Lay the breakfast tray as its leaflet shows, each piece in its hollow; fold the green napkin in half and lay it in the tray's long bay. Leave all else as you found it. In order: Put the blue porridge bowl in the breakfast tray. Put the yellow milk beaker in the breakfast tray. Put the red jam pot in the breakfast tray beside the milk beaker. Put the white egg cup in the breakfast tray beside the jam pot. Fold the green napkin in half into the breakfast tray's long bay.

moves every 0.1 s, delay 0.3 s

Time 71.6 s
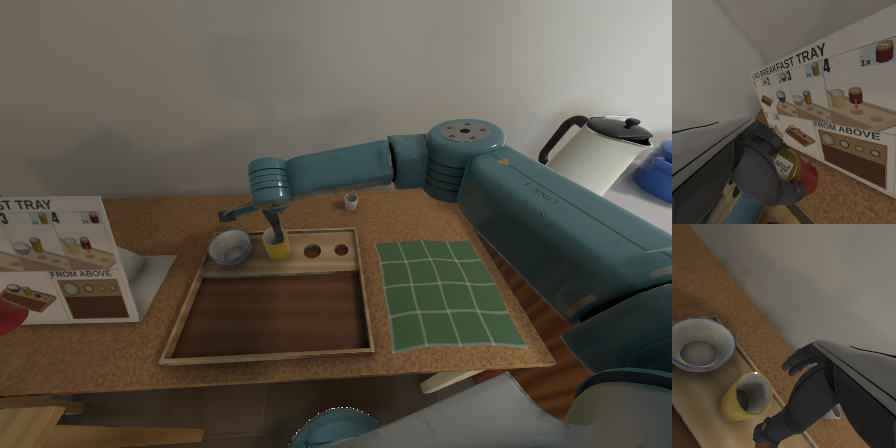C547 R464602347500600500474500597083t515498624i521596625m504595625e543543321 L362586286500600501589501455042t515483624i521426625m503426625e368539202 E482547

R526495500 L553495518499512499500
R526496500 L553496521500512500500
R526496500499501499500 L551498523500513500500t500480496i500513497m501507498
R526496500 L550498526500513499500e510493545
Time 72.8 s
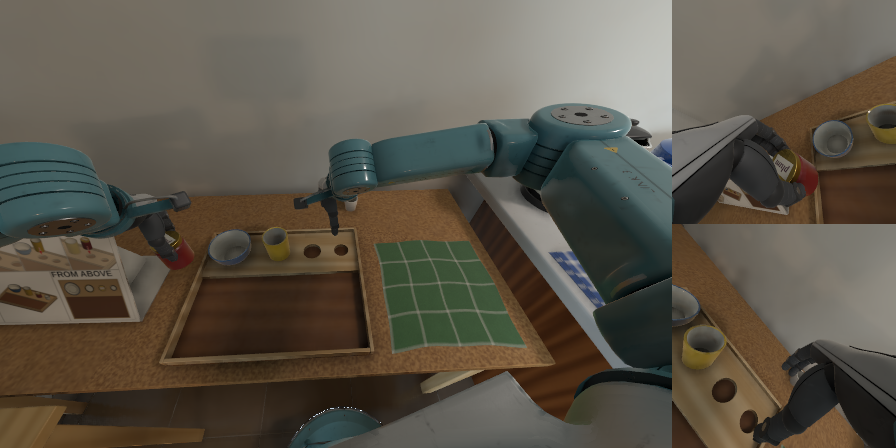C547 R496596347500600500476500597083t515498624i521596625m504595625e575538320 L423581314500600500556500417042t514483624i521427625m504426625e378532249 E482547

R526496499 L547503530500512500500e533501531
R526496499500501499500 L548505528501512500500e533504528
R526497500 L548509527501512500500e536507527
R526497500 L547512526500512499500e536509524
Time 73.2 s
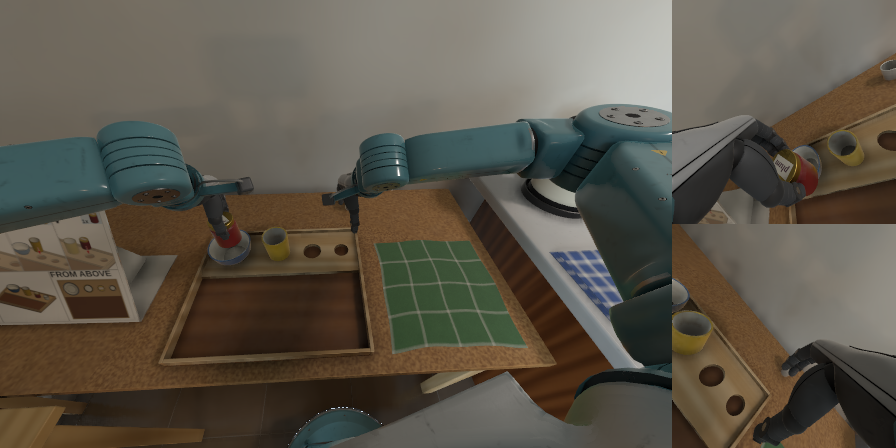C547 R508594347500600500477500597083t515498624i521596625m504595625e586537317 L446582328500600500538500407042t514483624i521427625m504426625e391531264 E482547

R526496500 L546518525500512499500e535512520
R526496500 L543526522501511500500e535516517
R525496499500501500500 L537535518501509500500e531521513
R522497500 L529544514501507499500e526526509
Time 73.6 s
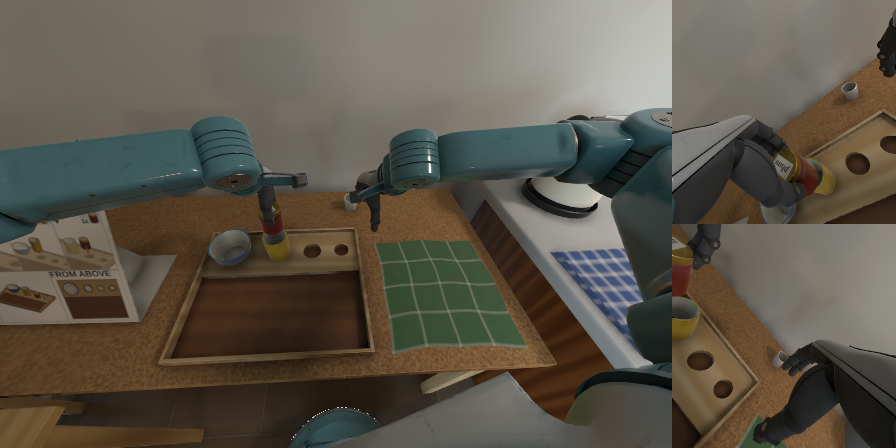C547 R520592346501600500477500597083t515498624i521596625m504595625e596536311 L466586340500600499521499402042t514483624i521427625m504426625e406533276 E482547

R518497500 L518548510501505499500e520528506
R515497500 L509548505e513527502
R511498500 L503542502500501500500
R508499500 L500531501
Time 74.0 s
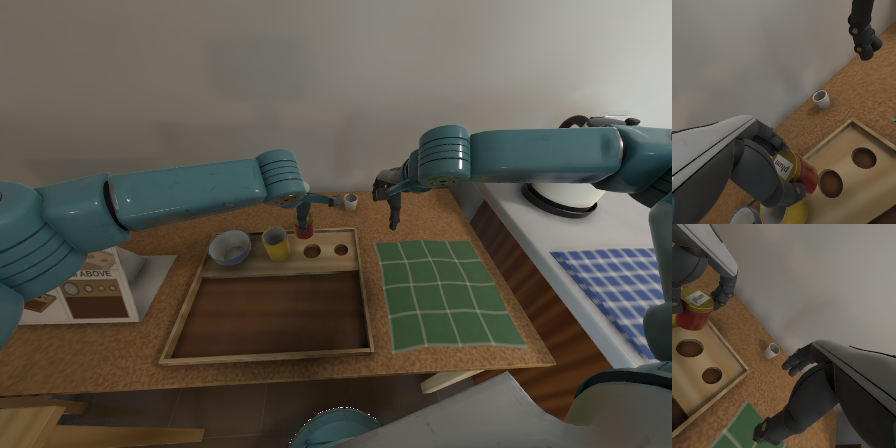C547 R529591346500600500478500598083t515498624i521596625m504595625e605536305 L481602347500600500508500400042t514483624i521427625m504426625e420542282 E482547

R505500500 L499518500t502480496
hold
L500501500
hold
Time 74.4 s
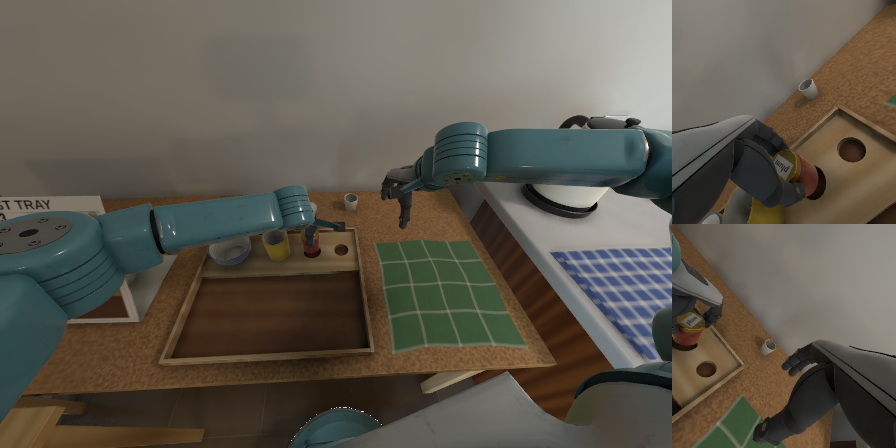C547 R534590346500600500478500598083t515498624i521596625m504595625e610536301 L482617348500600500507500400042t514483624i521427625m504426625e425551283 E482547

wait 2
L500503499
L501506498
L501509498
L501510499
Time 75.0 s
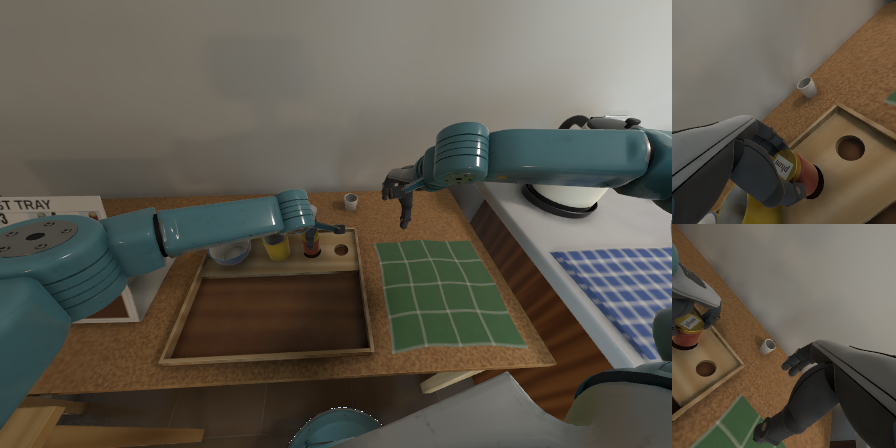C547 R534590346500600500478500598083t515498624i521596625m504595625e610536301 L482618348500600500507500400042t515483624i521427625m504426625e425553282 E482547

L500510500
L500508500
L499505500
hold
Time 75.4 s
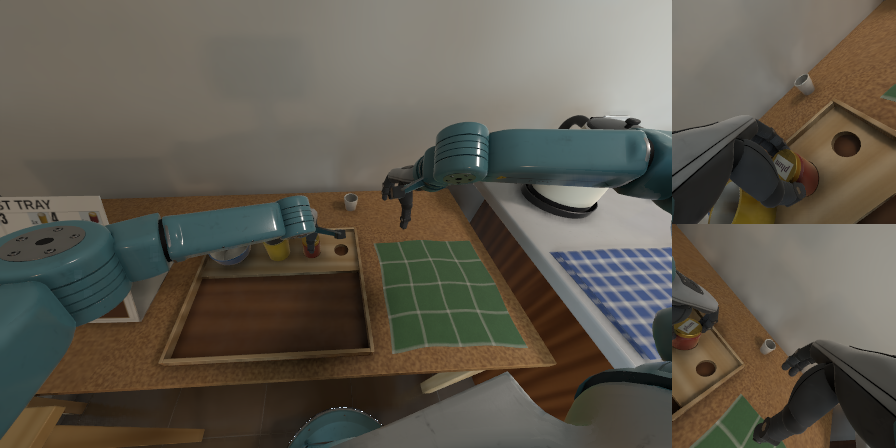C547 R534590346500600500478500598083t515498624i521596625m504595625e610536301 L483622348500600500507500400042t515483624i521427625m504426625e426555282 E482547

hold
hold
Lt502485498i499509498m500505499
Lt501495500i500503500m500502500
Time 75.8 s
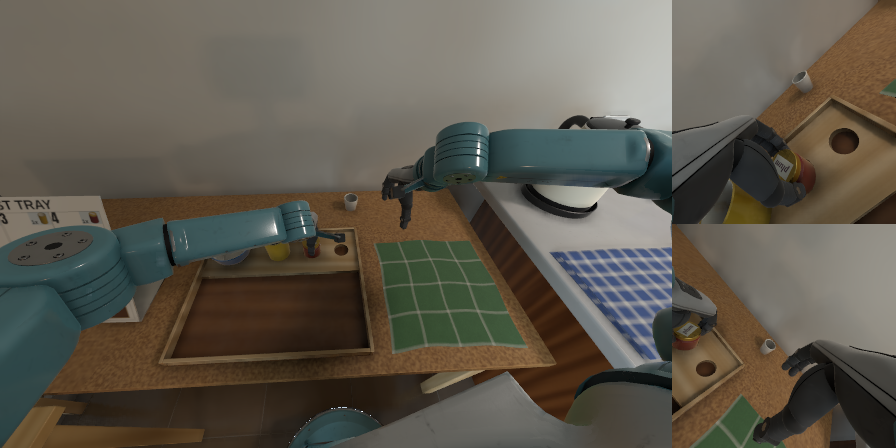C547 R534590346500600500478500598083t515498624i521596625m504595625e610536301 L483624348501600500507500400042t515483624i521427625m504426625e426556282 E482547

Lt500501500i500499500m500499500
Li500499500
Lt500501500i500498500m500498500
Lt500502500i500498500m500497500
Lt500505500i500493500m500493500
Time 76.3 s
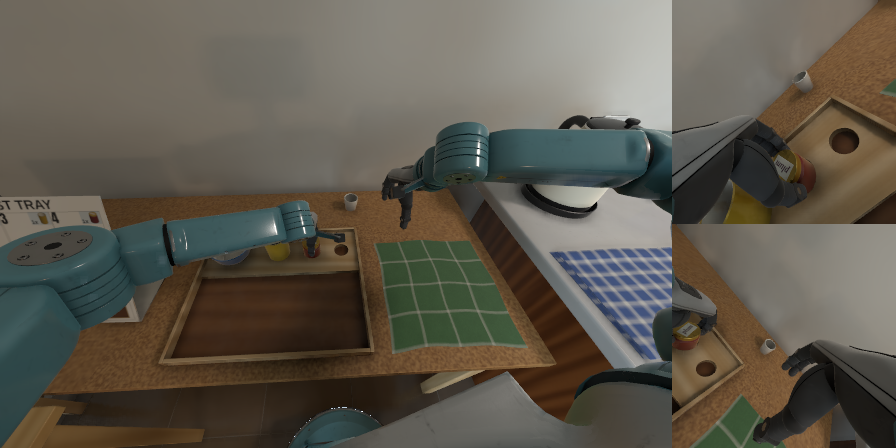C547 R534590346500600500478500598083t515498624i521596625m504595625e610536301 L483624348500600500507500400045t515486625i521426625m504425625e426556282 E482547

Lt500510500i500489500m500489500
Lt500507500i500490500
Lt500504500m500494500
hold
hold
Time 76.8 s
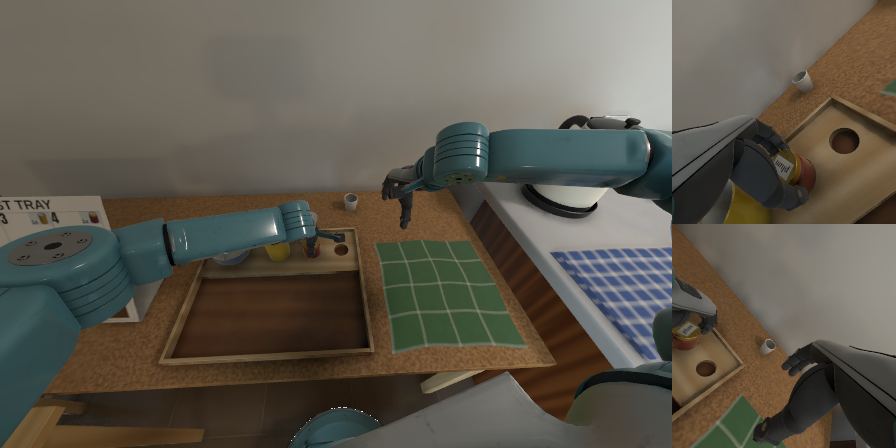C547 R534590346500600500478500598083t515498624i521596625m504595625e610536301 L483624348500600500507500400053t515489624i521421625m504421625e426556282 E482547

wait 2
R497502507t500501500m500499500 L500492500t500499500
R493504515t500506501i500496501m500497501 L500482500
R489508527t500502500i500498500m500497500 L497470499e492480502
R486511536t500504500i500498500m500498500 L493464495e486476500
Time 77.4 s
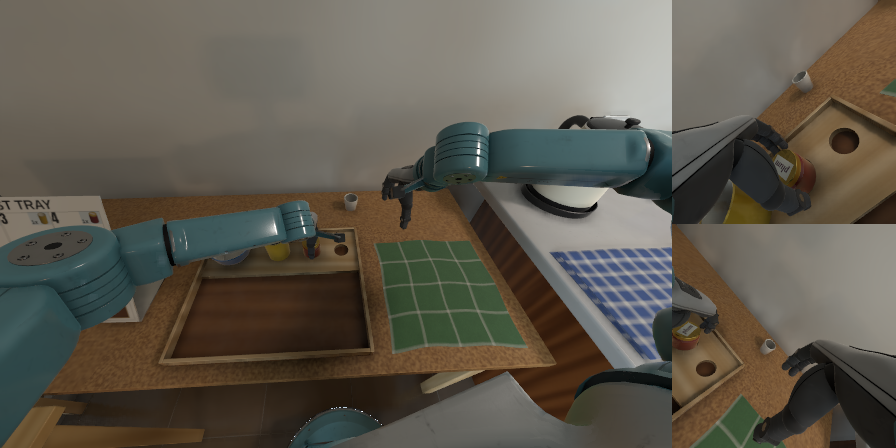C547 R534590346500600500478500598083t515498624i521596625m504595625e610536301 L483624348500600500507500400066t515494625i521413625m504413625e426556282 E482547

R483513542500499500500t500510501i500494501m500497500 L482466485e473478495
R481513544t500501500i500501500m500499500e470502520 L471475476500501500500e461483488
R481513546t500498500i500500499e468503520 L462485470e455488482
R481513546t500495499i500502499m500501500e466505518 L459492467e454492477
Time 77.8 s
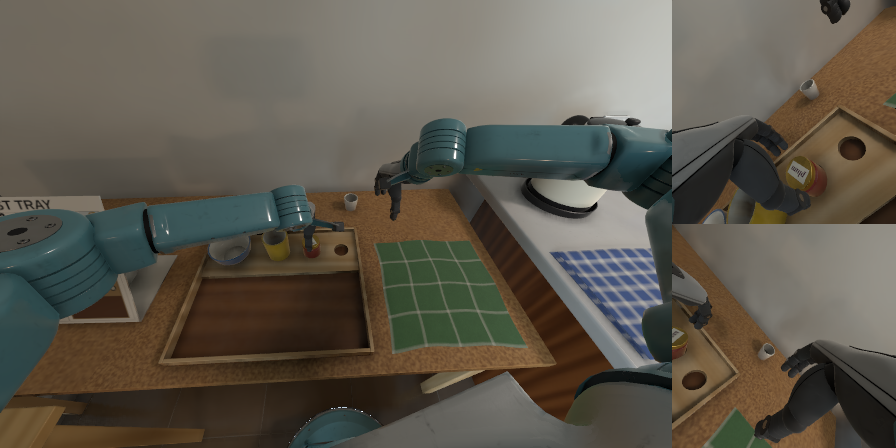C547 R530593357501600500478500598077t515501625i521593626m504593625e604537307 L481613347501600500507500400066t515494624i521413625m504413625e422549282 E482547

R482515546501499501500e463508517 L458498466e455495473
R481515546 L458499466499501501500e458496470
R482518545 L458500466e459497466
R483522541 L458501466e463497464
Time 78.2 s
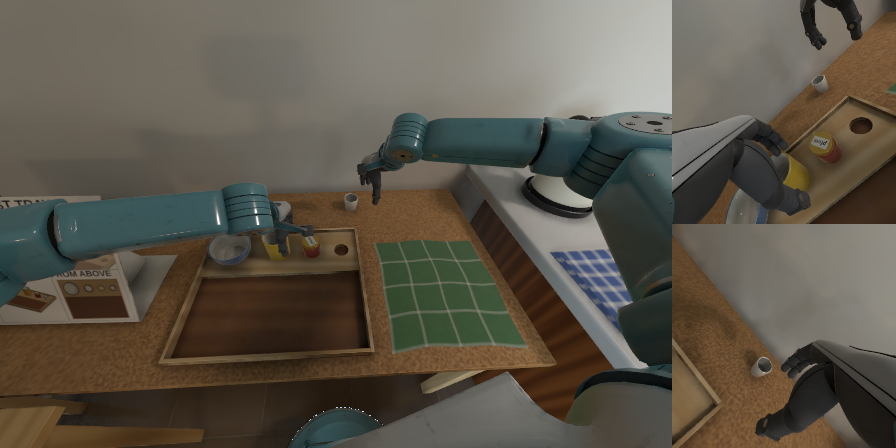C547 R523598373501600499477501597073t515503625i521592626m504591625e590539315 L469606337501600501506501400066t515493624i521413625m504413625e404544275 E482547

R488529530 L461501468e464497461
R492533519 L465500471e470497462
R497529510 L473500478
R499521503 L482500486499501500500
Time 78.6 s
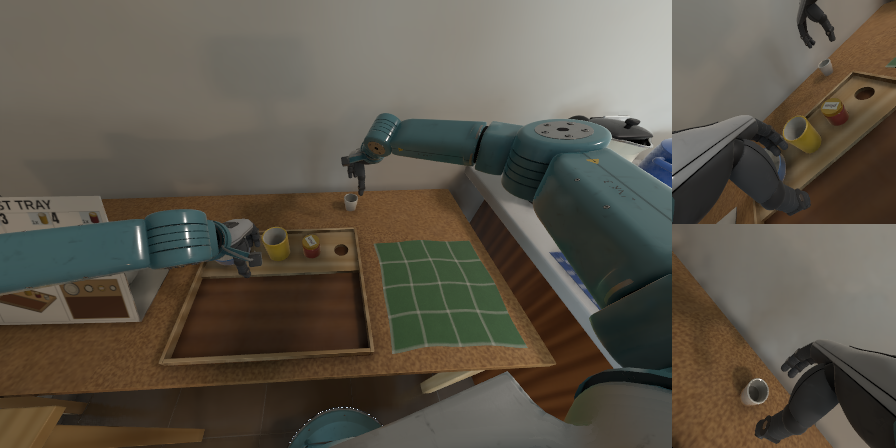C547 R514607394500600499476501597076t515501624i521592625m504592625e572544321 L449605321500600501505501400066t515493624i521413625m504413625e387542261 E482547

R501511500 L492501493
L498500498500500500500
R500500501
L500500500
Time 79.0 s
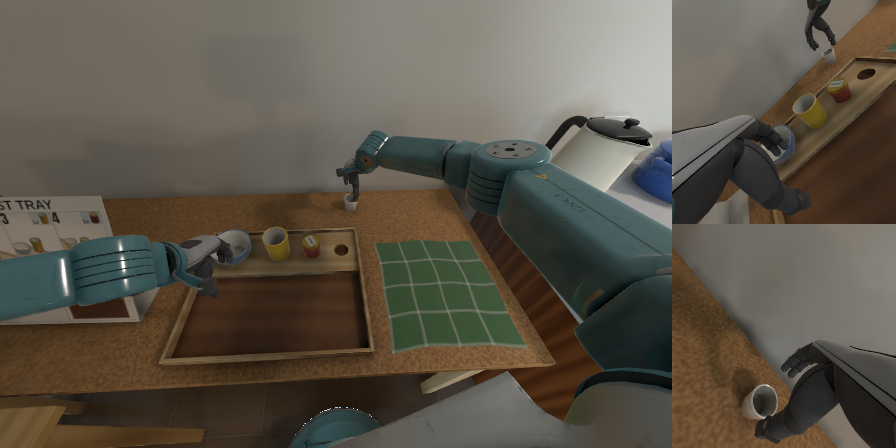C547 R512618399500600500476500597076t515501624i521592625m504592625e563551321 L437605311500600500504500400066t515493624i521413625m504413625e377542248 E482547

hold
hold
R500506499t500503500i500497500m500497500
R500511499499499500500t500505500i500495500m500495500
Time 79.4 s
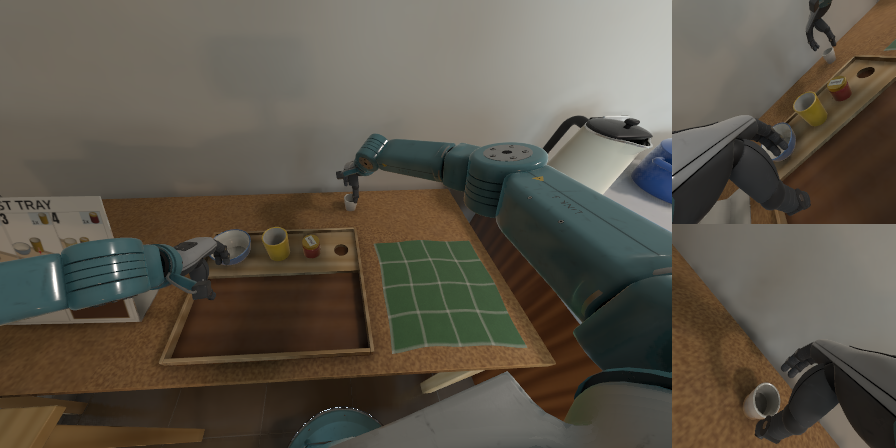C547 R512619400500600500476500597076t515501624i521592625m504592625e563551321 L437605310500600500504500400066t515493624i521413625m504413625e377542247 E482547

R501516500t500505500i500495500
R501516501t500505500i500495500m500495500
R500515500t500505500i500495500m500495500
R499512499t500505500i500495500m500495500
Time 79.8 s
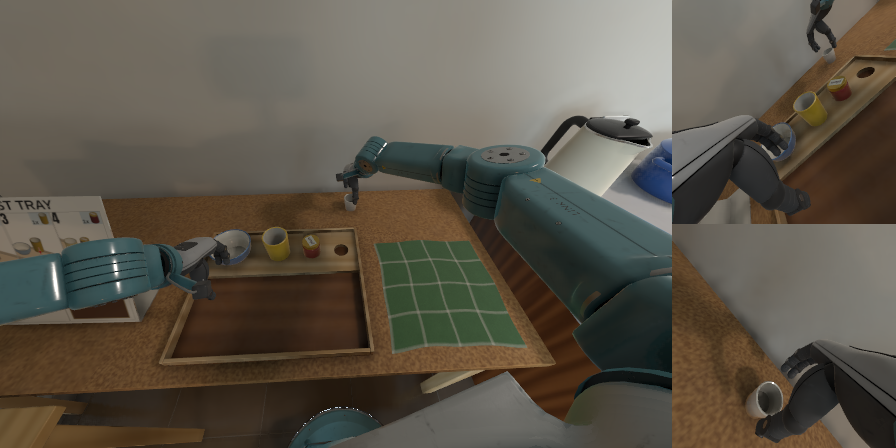C547 R512621399500600500476500597073t515503624i521591625m504591625e562553321 L437605310500600500504500400066t515493624i521413625m504413625e377542247 E482547

R500507500t500505500i500495500m500495500
Rt500505500i500495500m500495500
Rt500504500i500495500m500495500
Rt500504500i500495500m500495500
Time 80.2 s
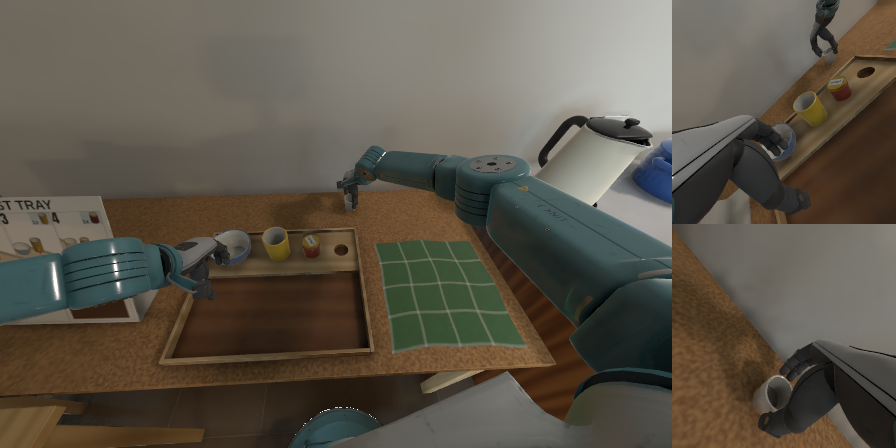C547 R512628399500600499475501597059t515509624i521584625m504584625e560556320 L437605310500600500504500400066t515493624i521413625m504413625e377542247 E482547

Rt500504500i500495500m500495500
Rt500504500i500495500m500495500
Rt500504500i500495500m500495500
Rt500504500i500495500m500495500
